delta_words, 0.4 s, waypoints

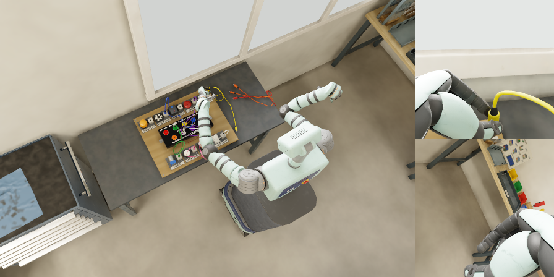R 890 1635 853, 16 97 -20, 79 0 61, 11, tips 13 23 104, 13 55 105, 5 37 62. L 135 1778 962, 55 68 48, 64 3 -77, 2, tips 13 -29 104, 13 -49 106, 5 -38 53. Base. Camera 2694, 7 94 33, 100 -7 0

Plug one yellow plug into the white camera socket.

R right 0 tipaway 0t500500500i499501500m500500500 L left 1 down 26 away 1 tipright 1 close 2t502488496i502512496m500500500 B500500500
